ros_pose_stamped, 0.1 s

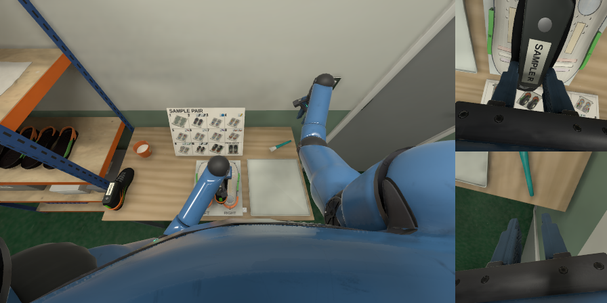R 598 -508 231, 0 0 -100, 97 25 0, 30. L 374 -30 173, 21 -3 -98, 17 99 1, 36. Base. Head -10 60. Camera 97 -12 892, 49 -9 -87, -18 -98 0
right_pose: {position: {x: 0.5980, y: -0.5083, z: 0.2306}, orientation: {x: -0.612, y: -0.791, z: 0.000, w: 0.000}}
right_gripper: {position: 0.0304}
left_pose: {position: {x: 0.3743, y: -0.0300, z: 0.1726}, orientation: {x: 0.086, y: 0.991, z: -0.006, w: 0.105}}
left_gripper: {position: 0.0356}
base: {forward: 0.0000, left: 0.0000, turn_left: 0.000}
head: {pan: -0.177, tilt: 1.049}

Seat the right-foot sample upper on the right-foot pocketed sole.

right_pose: {position: {x: 0.5975, y: -0.5083, z: 0.2308}, orientation: {x: -0.612, y: -0.791, z: -0.001, w: 0.000}}
left_pose: {position: {x: 0.3710, y: -0.0636, z: 0.1698}, orientation: {x: 0.087, y: 0.991, z: -0.009, w: 0.105}}
left_gripper: {position: 0.0000}
base: {forward: 0.0000, left: -0.0002, turn_left: 0.000}
head: {pan: -0.179, tilt: 1.048}
